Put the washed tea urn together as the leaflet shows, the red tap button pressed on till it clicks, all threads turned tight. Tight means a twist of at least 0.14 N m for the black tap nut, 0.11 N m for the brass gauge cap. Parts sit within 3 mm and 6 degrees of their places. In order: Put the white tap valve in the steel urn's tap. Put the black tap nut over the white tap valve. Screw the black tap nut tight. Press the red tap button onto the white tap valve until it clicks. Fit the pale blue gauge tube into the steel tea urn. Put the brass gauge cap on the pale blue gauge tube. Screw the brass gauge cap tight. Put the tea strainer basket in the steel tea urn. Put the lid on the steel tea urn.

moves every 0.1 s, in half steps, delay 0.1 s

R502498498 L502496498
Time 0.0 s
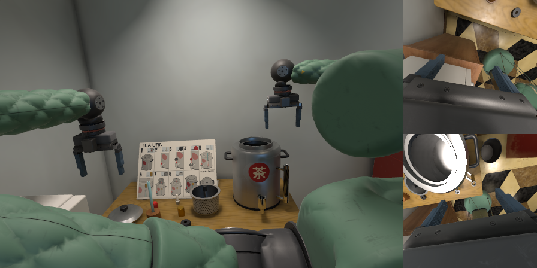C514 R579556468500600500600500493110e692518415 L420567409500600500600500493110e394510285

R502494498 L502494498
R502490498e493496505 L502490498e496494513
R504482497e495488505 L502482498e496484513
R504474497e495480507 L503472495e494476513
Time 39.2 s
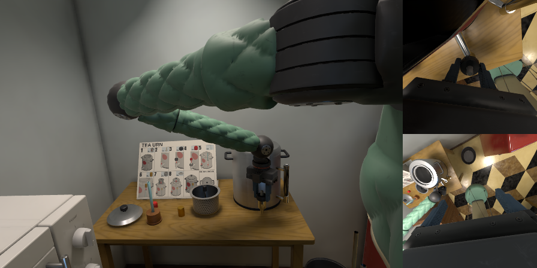C514 R639475458500600500596500473110e740436383 L552623450500600500565500424040e444512419

L500498500500610500500
L500498500500612500500e512488514
L500498500500608500500
L500498500500608500500e515480518
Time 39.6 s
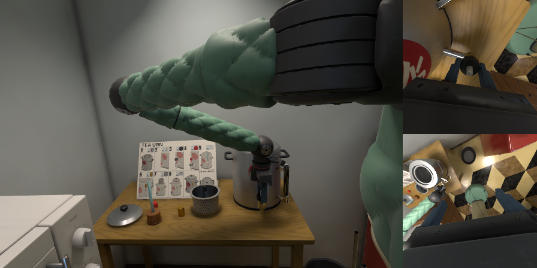C514 R639475458500600500596500473110e740436383 L552623450500600500490500400040e445508421

L500498500500596500500
L500498500500576500500
L500498500500548500500
L500498500500522500500
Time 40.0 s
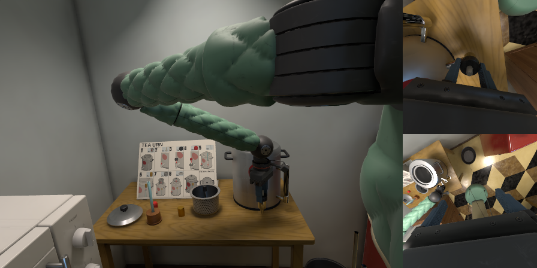C514 R639475458500600500596500473110e740437383 L552623450500600500433500426040e446505423

hold
hold
L502496498500500500500
hold
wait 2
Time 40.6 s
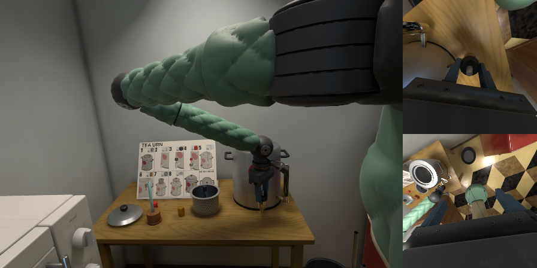C514 R639475458500600500596500473110e740437383 L552623450501600500428501430040e446505423

L502496498500500500500
hold
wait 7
L500496498500498500511
L500498500500492502500
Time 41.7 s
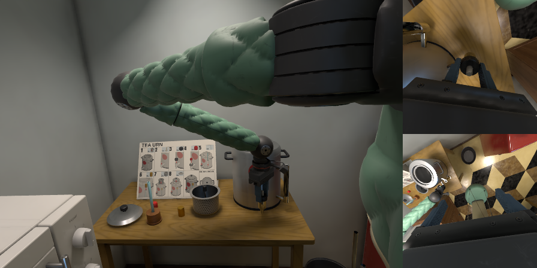C514 R639475458500600500596500473110e740436383 L552623450501600500428501430040e446505423

L500498500498470502500
L502498498500444500500
L500496498500418500500e502516500
L499496496500402500500
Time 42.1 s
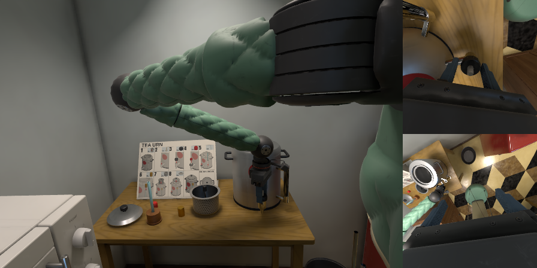C514 R639475458500600500596500473110e740436383 L552623450500600500451500413051e446506422

L502496498500392500500e502518500
L501498496500390500500
L502498498500390500500e500518498
L502498498500390500500
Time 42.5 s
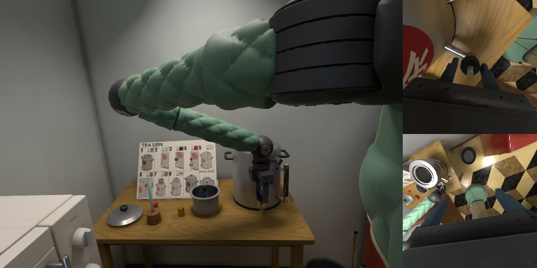C514 R639475458500600500596500473110e740436383 L552623450500600500527500404051e444509420

L502496498500390500500e502516500
L500498498500392500500
L500496498502390500500
L502496498500390500500e502514500
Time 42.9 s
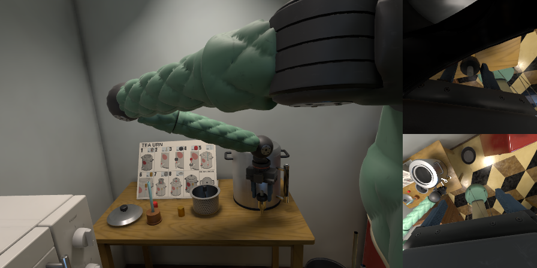C514 R639475458500600500596500473110e740437383 L552623450500600500588500453051e443513419

L502496498500390500500
L502498498500390500500
L501498496500388500500e504518499
L502496498500394500500
